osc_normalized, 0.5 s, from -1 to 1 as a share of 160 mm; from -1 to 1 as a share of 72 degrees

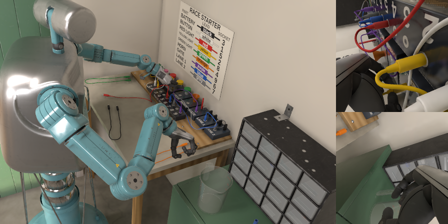R 502 -199 134, 7 -42 -91, 99 16 0, 12, tips 18 28 107, 17 66 108, 6 44 75. L 639 466 66, 77 31 -56, -37 93 1, 0, tips 16 -36 105, 20 -56 107, 7 -44 67. Base. Camera 153 -1061 994, 24 78 -58, 97 -23 9

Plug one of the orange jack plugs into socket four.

[0.000, 0.000, 0.000, 0.000, 0.000, 0.000, 0.76, 0.000, 0.000, 0.000, 0.000, 0.000, 0.000, 0.000, 0.000, 0.000, 0.000, 0.000, 0.000, 0.000, 0.000, 0.000, 0.74, -0.002, 0.035, 0.007, -0.008, -0.034, 0.006, -0.003, 0.001, 0.023, 0.000, 0.000, 0.000]
